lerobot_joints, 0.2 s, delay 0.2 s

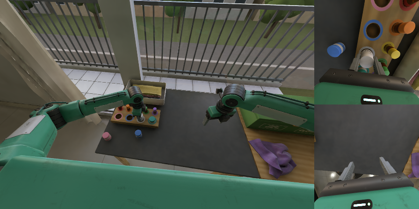R joints 70 60 -85 124 74 -85 51, 456 -261 180, 0 0 -100, 23 -97 0, 80. L joints 53 37 -76 103 60 -87 -27, 525 155 67, -1 0 -100, 100 1 -1, 39. Torso joints 640. Base. Head 5 52. Camera 130 6 721, 61 5 -79, 9 -100 0
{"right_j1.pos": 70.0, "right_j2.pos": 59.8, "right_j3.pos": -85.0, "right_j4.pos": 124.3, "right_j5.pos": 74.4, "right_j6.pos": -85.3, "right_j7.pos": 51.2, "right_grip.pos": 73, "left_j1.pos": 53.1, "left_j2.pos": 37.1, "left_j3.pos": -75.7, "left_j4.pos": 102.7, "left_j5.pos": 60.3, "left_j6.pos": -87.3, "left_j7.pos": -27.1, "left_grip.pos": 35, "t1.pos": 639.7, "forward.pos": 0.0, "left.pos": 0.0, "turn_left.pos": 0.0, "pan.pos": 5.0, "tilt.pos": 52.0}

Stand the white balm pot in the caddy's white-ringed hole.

{"right_j1.pos": 70.0, "right_j2.pos": 59.8, "right_j3.pos": -85.0, "right_j4.pos": 124.3, "right_j5.pos": 74.4, "right_j6.pos": -85.3, "right_j7.pos": 51.2, "right_grip.pos": 73, "left_j1.pos": 52.8, "left_j2.pos": 37.1, "left_j3.pos": -75.9, "left_j4.pos": 102.3, "left_j5.pos": 59.9, "left_j6.pos": -86.9, "left_j7.pos": -27.3, "left_grip.pos": 27, "t1.pos": 639.7, "forward.pos": -0.2, "left.pos": 0.0, "turn_left.pos": 0.0, "pan.pos": 5.1, "tilt.pos": 52.0}
